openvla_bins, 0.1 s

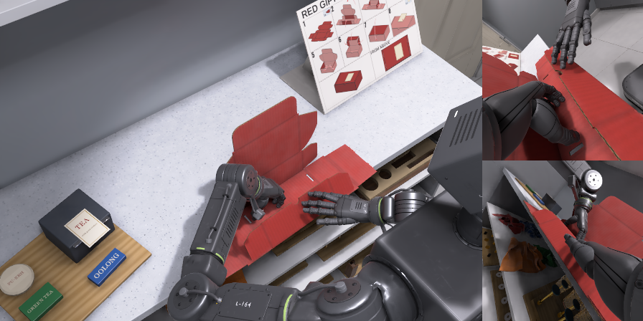R 220 156 1362, -35 47 81, -88 -46 -12, 24, tips 46 87 62, 23 121 81, 3 127 88, -23 122 78, -33 103 73. L 61 120 1368, -7 64 76, -79 43 -44, 57, tips 13 -4 105, 19 -74 105, 4 -74 105, -11 -75 102, -23 -76 91. Base. Camera 2021, 1 -61 -79

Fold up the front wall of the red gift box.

133 134 124 128 128 128 71 128 128 128 128 128 128 128 128 128 130 128 129 128 128 128 128 128 128 128 128 128 179 128 128 128 128 128 128 128 128 128 128 128 128 128 128 128 128 128 128
